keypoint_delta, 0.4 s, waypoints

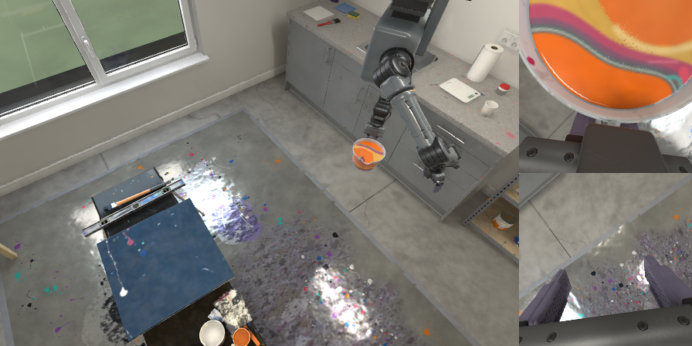R 886 1312 914, 23 97 4, 18 0 -98, 94. L 575 1228 1093, -13 93 -34, -93 0 36, 24. Base. Camera 1535, -1 80 60, 100 1 0

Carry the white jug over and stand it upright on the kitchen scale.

R500500500 L501497503519497483476497500 B508516504
